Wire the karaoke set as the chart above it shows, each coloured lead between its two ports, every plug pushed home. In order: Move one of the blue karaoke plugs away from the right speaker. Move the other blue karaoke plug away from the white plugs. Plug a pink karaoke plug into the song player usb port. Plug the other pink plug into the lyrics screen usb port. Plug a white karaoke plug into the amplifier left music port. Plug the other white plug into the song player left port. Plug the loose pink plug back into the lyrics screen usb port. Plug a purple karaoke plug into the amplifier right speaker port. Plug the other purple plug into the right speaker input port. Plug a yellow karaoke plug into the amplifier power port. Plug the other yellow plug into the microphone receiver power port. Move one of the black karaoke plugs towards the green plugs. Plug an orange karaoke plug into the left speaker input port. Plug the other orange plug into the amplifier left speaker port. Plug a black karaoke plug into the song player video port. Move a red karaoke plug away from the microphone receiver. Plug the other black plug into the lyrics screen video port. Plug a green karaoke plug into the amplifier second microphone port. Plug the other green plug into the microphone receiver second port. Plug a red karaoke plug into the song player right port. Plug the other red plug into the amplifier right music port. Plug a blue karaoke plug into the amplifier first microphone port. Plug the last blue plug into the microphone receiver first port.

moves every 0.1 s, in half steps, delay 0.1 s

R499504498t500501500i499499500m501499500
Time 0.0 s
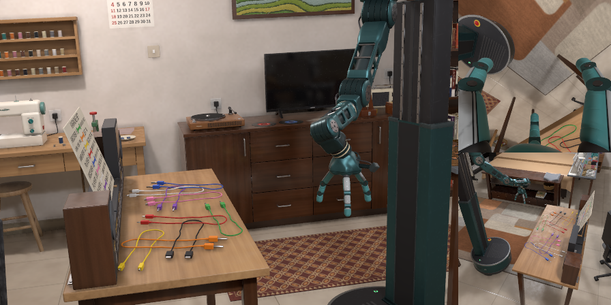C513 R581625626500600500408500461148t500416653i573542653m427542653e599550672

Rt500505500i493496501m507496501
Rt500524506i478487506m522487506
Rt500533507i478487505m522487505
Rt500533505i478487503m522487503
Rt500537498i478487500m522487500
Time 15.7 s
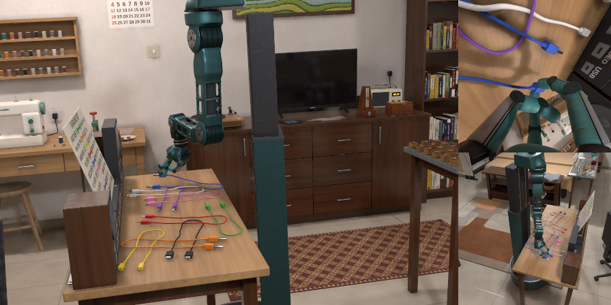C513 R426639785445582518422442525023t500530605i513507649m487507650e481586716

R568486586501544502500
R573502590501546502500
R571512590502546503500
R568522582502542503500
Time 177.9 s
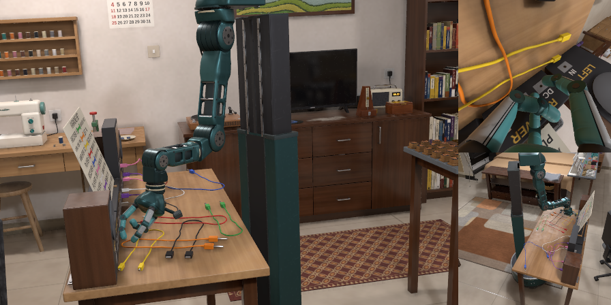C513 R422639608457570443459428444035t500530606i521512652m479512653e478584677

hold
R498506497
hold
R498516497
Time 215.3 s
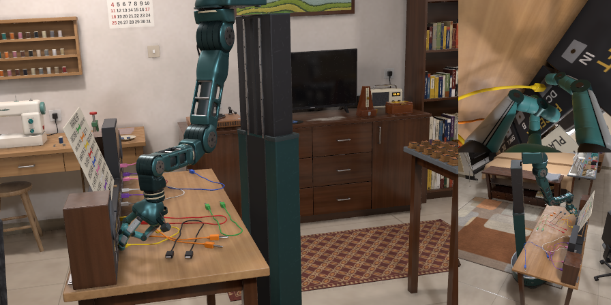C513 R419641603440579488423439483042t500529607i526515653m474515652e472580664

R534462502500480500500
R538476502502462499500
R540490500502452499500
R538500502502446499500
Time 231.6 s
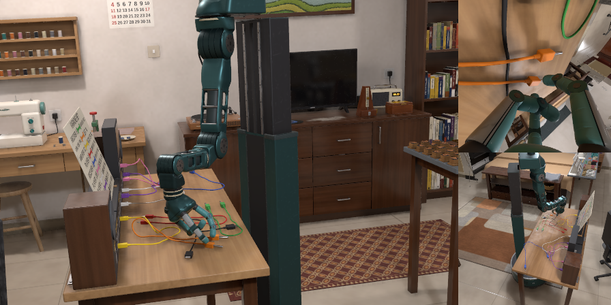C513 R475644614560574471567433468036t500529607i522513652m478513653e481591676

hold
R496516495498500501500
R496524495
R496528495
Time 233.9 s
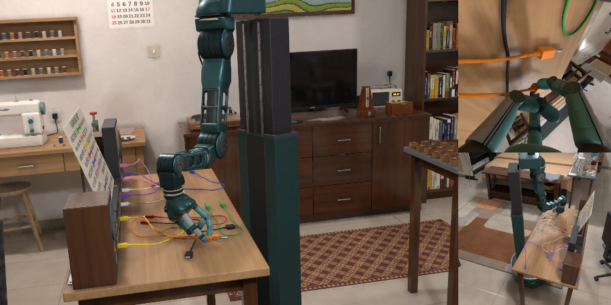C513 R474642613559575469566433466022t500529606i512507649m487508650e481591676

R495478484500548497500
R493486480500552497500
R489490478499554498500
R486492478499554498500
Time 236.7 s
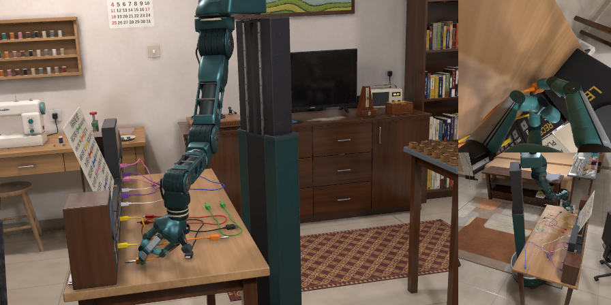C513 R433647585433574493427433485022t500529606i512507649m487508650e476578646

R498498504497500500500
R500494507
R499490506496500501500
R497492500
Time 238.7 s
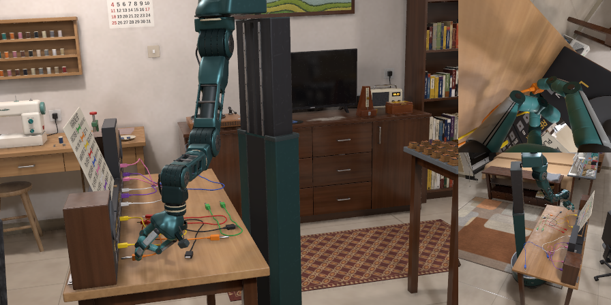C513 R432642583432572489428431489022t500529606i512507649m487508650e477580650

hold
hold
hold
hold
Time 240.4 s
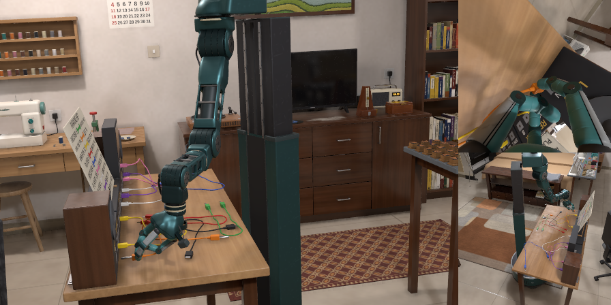C513 R432642583432572489428431489022t500529606i512507649m487508650e477581650

R500502500
hold
R499502498
R492500499502502499500
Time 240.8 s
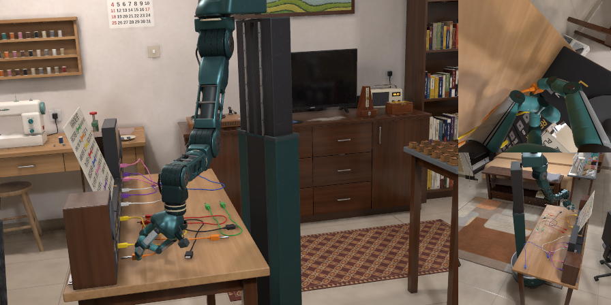C513 R432642583432572489428431489022t500529606i512507649m487508650e477581650

R483498497502504499500
R479500495
R479502495
R475502493
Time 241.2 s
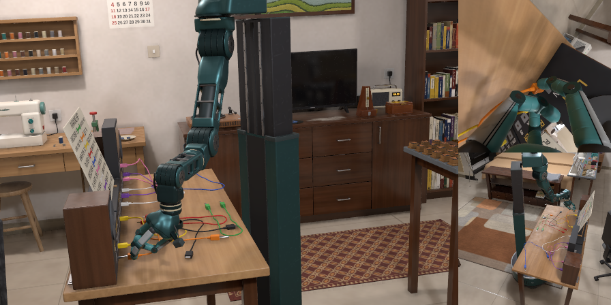C513 R429641583432573490428432490022t500529606i512507649m487508650e475580649

R470502492
R471502491
R471500491500500500500
R478500491
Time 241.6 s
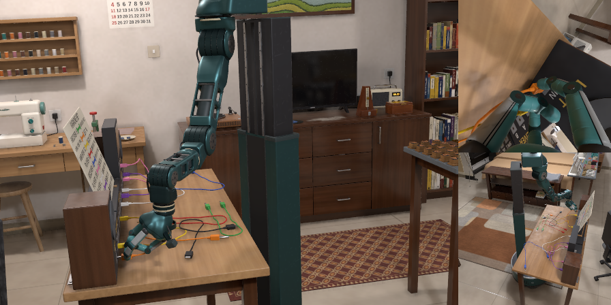C513 R424641582433573491428432489022t500529606i512507649m487508650e473578647

hold
Rt500500501
hold
R482500493
R476500491
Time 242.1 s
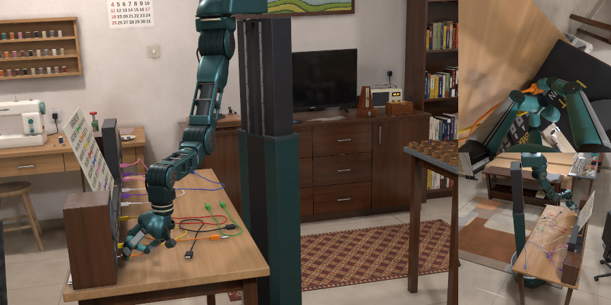C513 R424641582433574491427432489022t500529607i512507648m486508649e472577646

R467502489t500500498
R462502488
R462502488
hold
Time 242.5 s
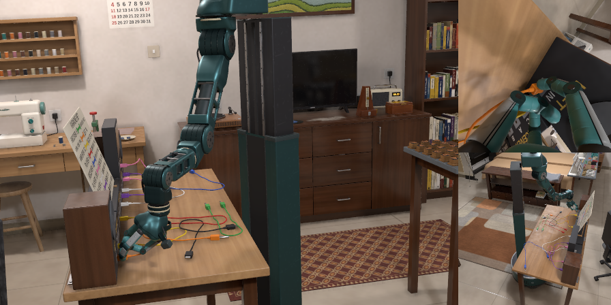C513 R422641582433574491427432489022t500529605i512507648m486508649e470576645

R478500491
R487500492
R496500495
R504500499
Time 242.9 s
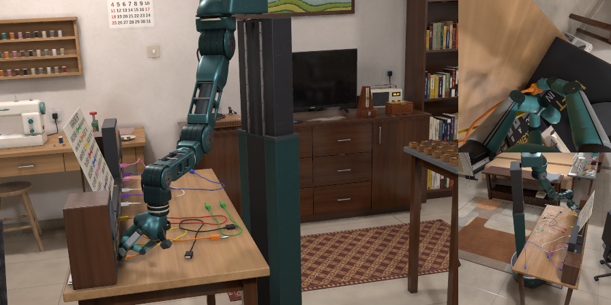C513 R421641582433574491427432489022t500529605i512507648m486508649e470576645

R510500500
R508502501
R508502501
hold
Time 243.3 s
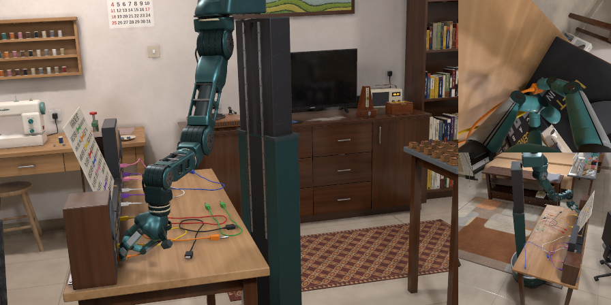C513 R422641582432573491428432490022t500529605i512507649m486508650e471577646

hold
R503502498
R496502495t500500501
R491500494
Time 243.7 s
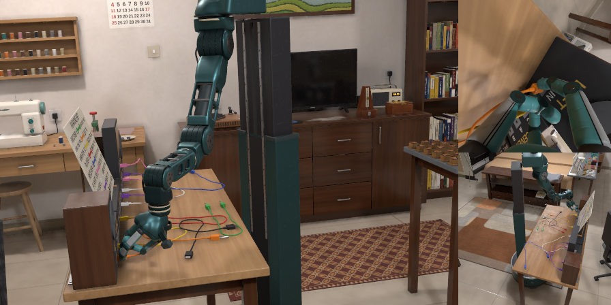C513 R422641582433573491427432490022t500529605i512507649m486508650e471577646

R488500494t500500502
R488500494
R491500494
R496500495
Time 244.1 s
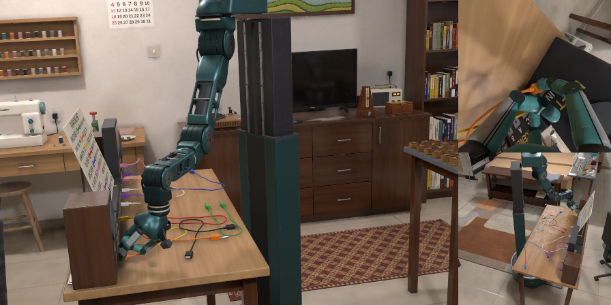C513 R421641582433574491427432489022t500529607i511507649m486508650e471577645

R502500496
R502500496
hold
hold
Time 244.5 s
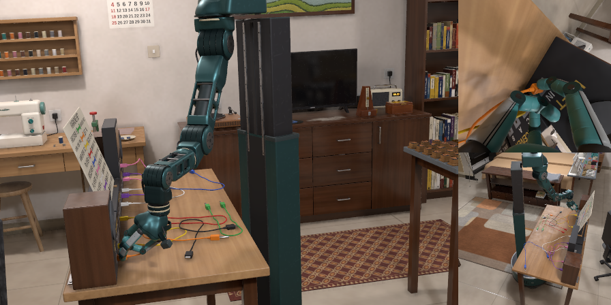C513 R422641582433573491427432490022t500529607i512507649m486508650e471577646

Rt500500499i509505498m491505498
hold
R500500497i509505498m491505498
Ri511506499m489506499
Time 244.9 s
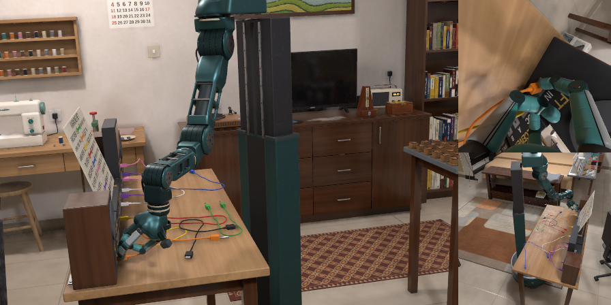C513 R421641581432573490428432490029t500529606i516509647m482511648e471577646

Rt500500501i506503504m496502503
Ri502501505m500500504
Ri497498504m505497504
Ri497499503m504498502
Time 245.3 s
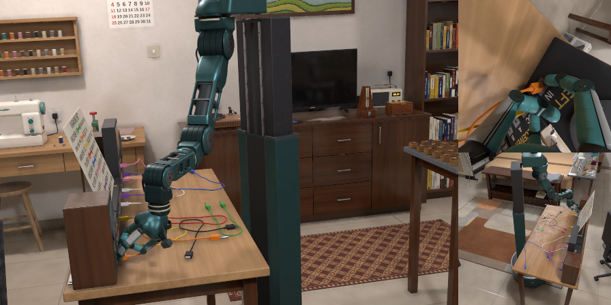C513 R422641582432573490428432490041t500530607i524514650m475515651e471577646

hold
hold
hold
hold
hold
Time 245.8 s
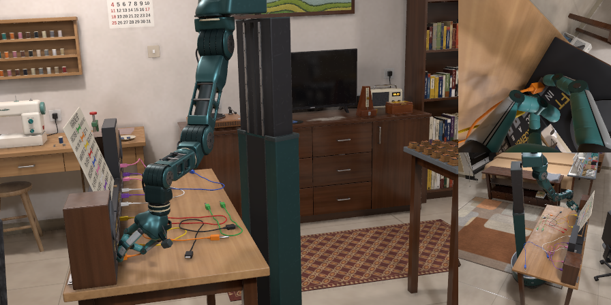C513 R422641582433573491428432490037t500530607i522513652m478513652e471577646

hold
hold
R500500500
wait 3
R510482500
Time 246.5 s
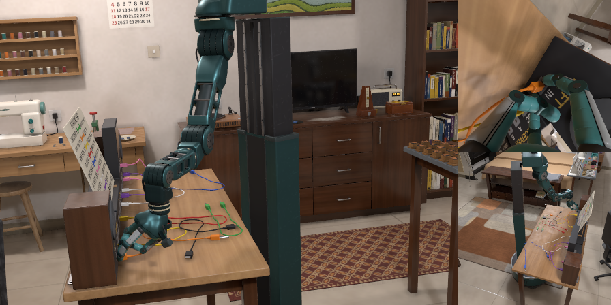C513 R422641582433573490428432490037t500529607i522513652m478513652e471577646

R520462503500496500500
R528462511500482500500
R534474522500466500500
R533488528500456500500
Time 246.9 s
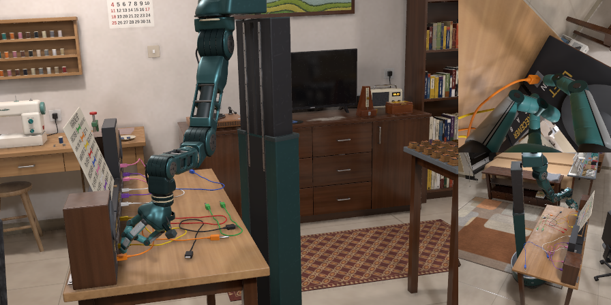C513 R425634583433573487428432486037t500530607i522513652m478513652e473580650

R531498529500450500500
R529502529500448500500
R529502529501448502500
R530502528501448502500
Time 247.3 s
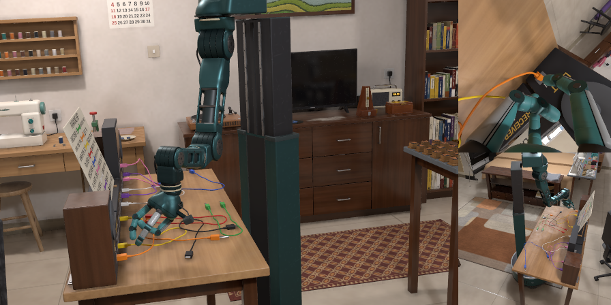C513 R432632588442573464437432462037t500530607i522513652m478513652e478587663

R533504528500448500500
R536504528502446499500
R537504527502448499500
R537504527500448500500
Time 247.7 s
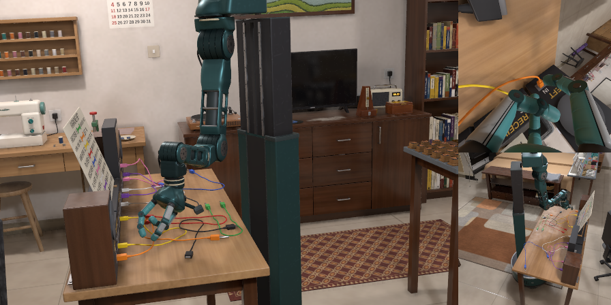C513 R440632594460573445456432441037t500530607i522513652m478513652e481590675

R539504526501448502500
R541504525501446502500
R542504524500446500500
R544506522502448499500
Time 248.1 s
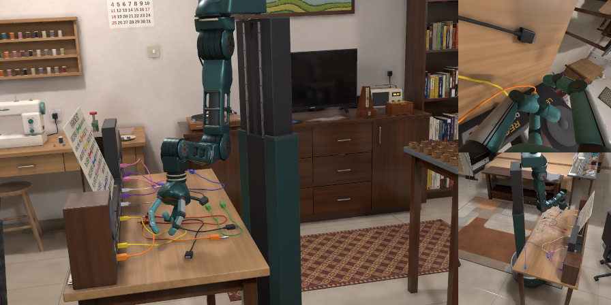C513 R449631601483573434482432429037t500530607i522513652m478513652e484592683

R543508521503448500500
R540508518501448502500
R540508518500446500500
R538510514502448499500
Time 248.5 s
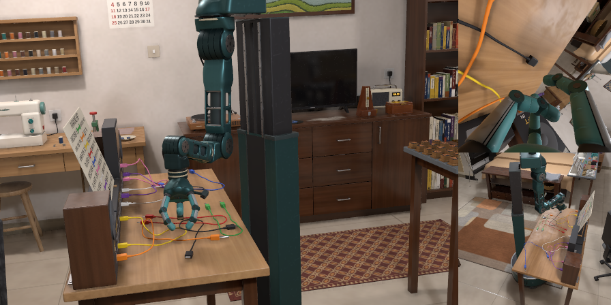C513 R459631608509573433510432427037t500529607i522513652m478513652e486592686

R535514511503448500500
R532516509503448500500
R527518510503446500500
R524518512502448499500
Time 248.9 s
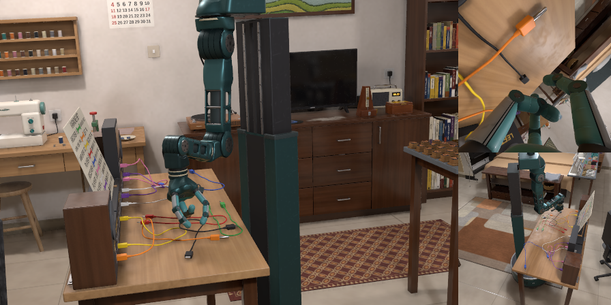C513 R468632614534574441537432437037t500530607i522513652m478513652e485592686

R520516517502448499500
R518516521500448500500
R514516522500448500500
R514516522500448500500
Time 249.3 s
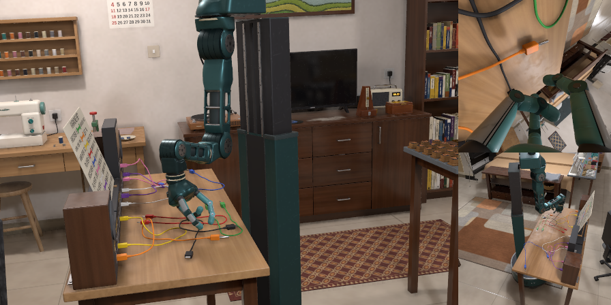C513 R473635618553574459558433455037t500529607i522513652m478513652e484592684

R513518521500448500500
R510520517500446500500
R506520515500448500500
R505520511500456500500
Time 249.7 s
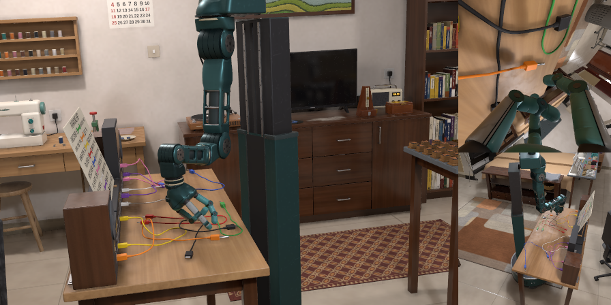C513 R477637623565574482571433480037t500530607i522513652m478513652e483591682

R505518506501468502500
R502512499501482502500
hold
hold
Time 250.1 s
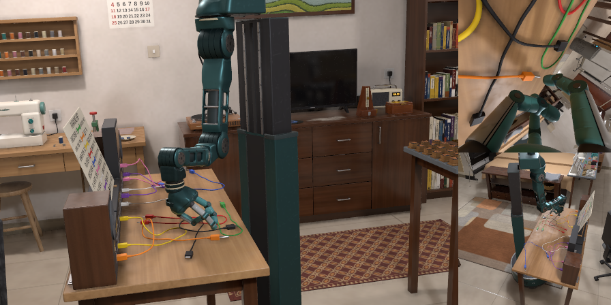C513 R478639627567574498574433498037t500530607i522513652m478513652e482591679

R497508492500500500500
hold
hold
hold
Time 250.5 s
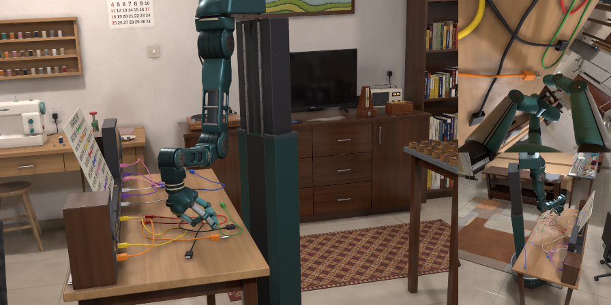C513 R478639626567574499574433499037t500530607i522513652m478513652e482591679

hold
hold
hold
R497522492
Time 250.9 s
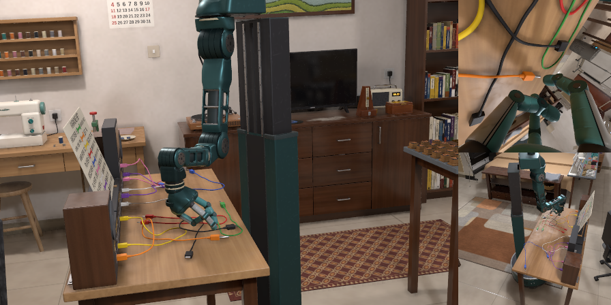C513 R478639627567574499574433499037t500530607i522513652m478513652e482591679

R497536490
R496540491
R497536492
R496532495
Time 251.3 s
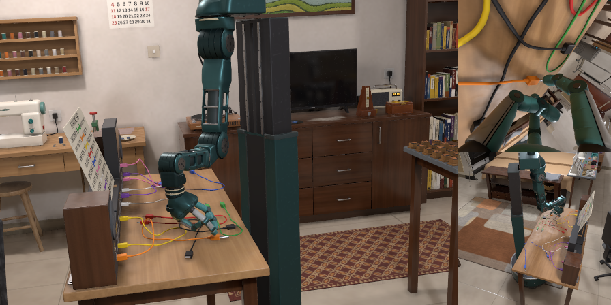C513 R478644626567574499574433499037t500529607i522513652m478513652e482591678

R496528495
hold
R498510494
hold
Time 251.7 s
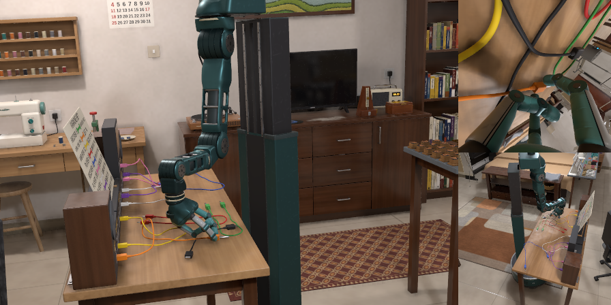C513 R478648626567574499574433499037t500530607i522513652m478513652e482591678

hold
Ri492495500m509495501
Ri483490493m517490493
Ri481489490m519489490
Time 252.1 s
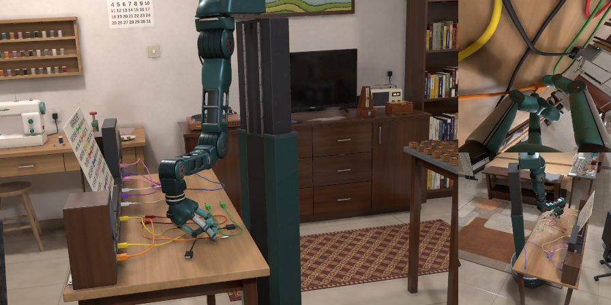C513 R478648626567574499574433499032t500529607i519511653m481511653e482591678

Ri482489489m518489489
Ri482490488m518490488
Rm518490488
Ri482490488
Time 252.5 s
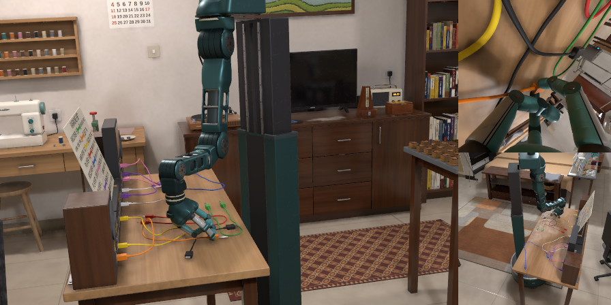C513 R478648626567574499574433499023t500530607i513508650m487507649e482591678

hold
Rt500500498
Rt500500499
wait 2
R496484495
R495460496502504499500
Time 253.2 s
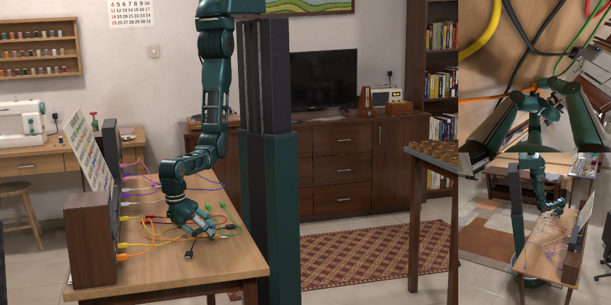C513 R478648626567574499574433499023t500530606i513507650m487507649e482591678

R487456502501518502500
R479466508501534504500
R471480511502546506500
R469488512502552506500
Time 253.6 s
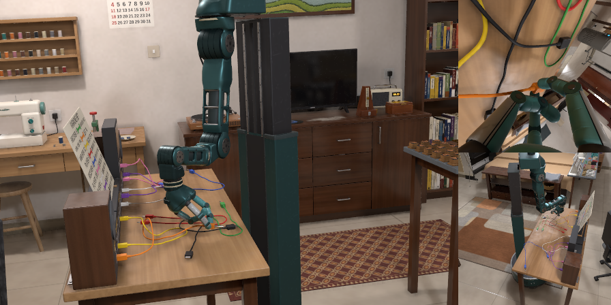C513 R475638627564576487575435486022t500529606i513507650m487507649e483591681

R468492514504552505500
R465492513505552506500
R463494514506552505500
R462494516505554504500
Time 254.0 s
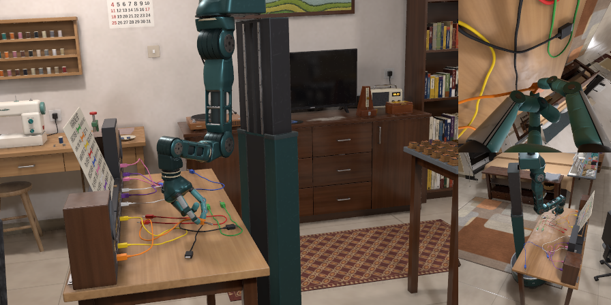C513 R467635631551580467567439456022t500530606i513507650m487507649e486592688

R454496519505554504500
R448496523505552504500
R439500528503552500500
R434502531500552500500
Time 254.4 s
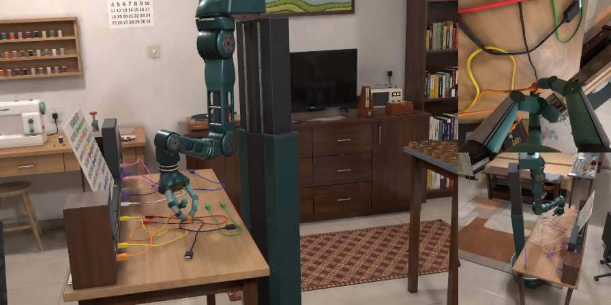C513 R457633636533582453546443432022t500529606i513507650m487507649e489592692

R439506528500552500500
R451508521499552498500
R462508516497554500500
R468508511497554500500
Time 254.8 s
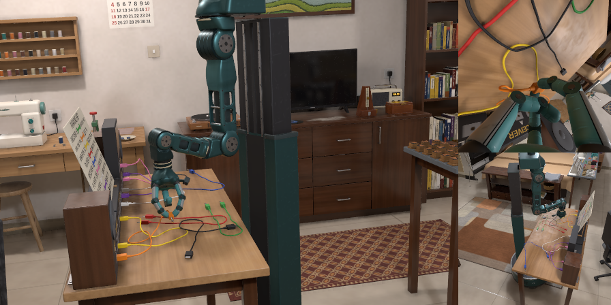C513 R445633642513581443517441421022t500530606i513507650m487507649e491592693

R473508507497554500500
R475508506497554500500
R478508504496552501500
R481508504496552501500
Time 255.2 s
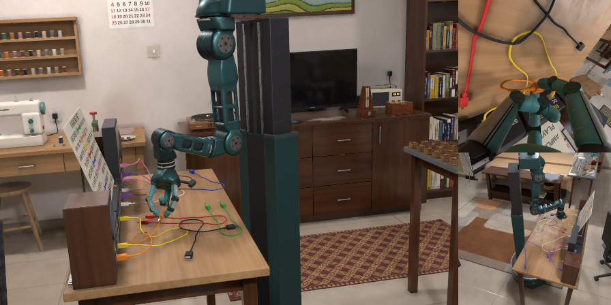C513 R439634644489579440485439422022t500530606i513507650m487507649e495592696

R482508503496552501500
R481508501497552502500
R483508500497550502500
R484508499497550502500
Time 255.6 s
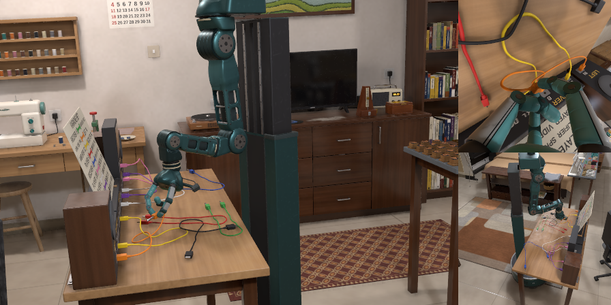C513 R436635646469577445462437433022t500529606i513507650m487507649e498591699

R486508501497548500500
R484508499498548501500
R484508499497546502500
R484510499497546502500
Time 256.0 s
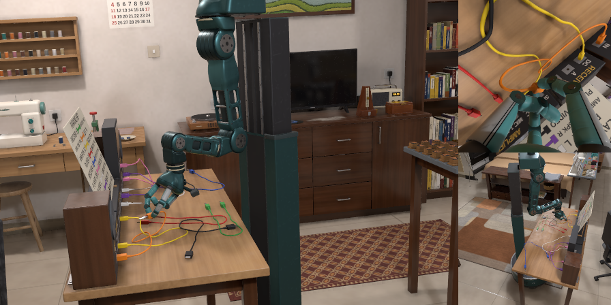C513 R432635647448575460440434454022t500530606i513507650m487507649e498591701

R486510501498546501500
R482510499500546503500
R473520497500542503500
R464530494500536503500
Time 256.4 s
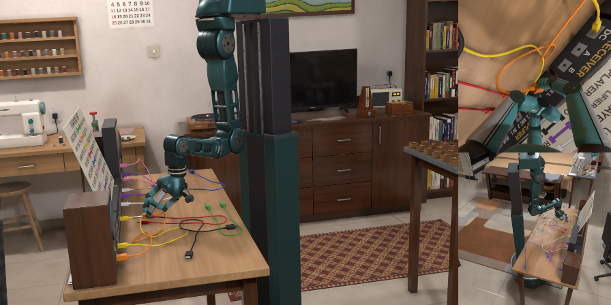C513 R428636649436574478430432477022t500529606i513507650m487507649e496591700

R462534493500524500500
R466534490500510500500
R480524493
R492512496
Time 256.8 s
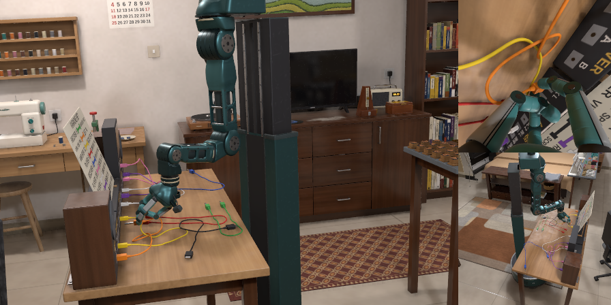C513 R421642648433573488428431487022t500530606i513507650m487507649e492592695

hold
hold
hold
hold
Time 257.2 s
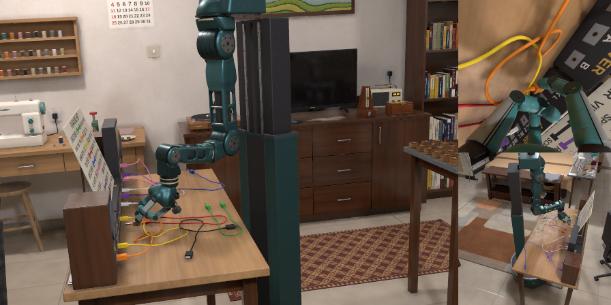C513 R421642648433573488428431487022t500530606i513507650m487507649e491592695

hold
hold
R491506494500502503500
R484504495
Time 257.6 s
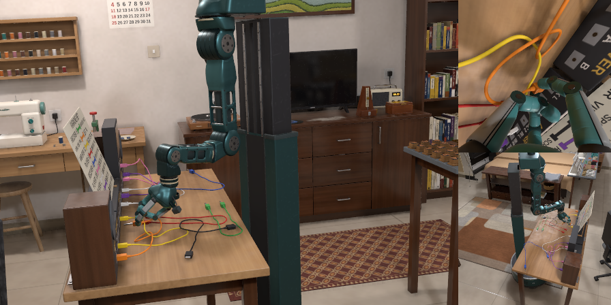C513 R421642648432573487429431487022t500529606i513507650m487507649e491592695

R480504493500502503500
R480506493
R476506491
R471506491
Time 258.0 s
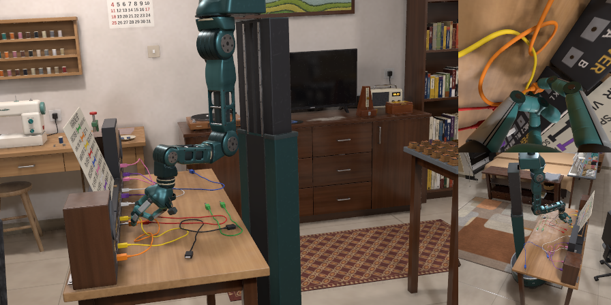C513 R417642648431571488430430488022t500530606i513507650m487507649e490592693

R468506491
R467506489
R467506489
R470506490
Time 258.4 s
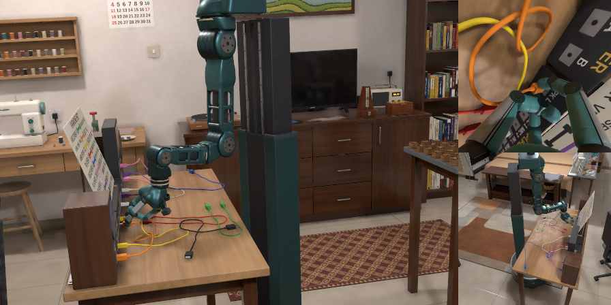C513 R412642647431572488429430488022t500529606i513507649m488507649e487592690

R466506488t500500499
R463506487
hold
hold
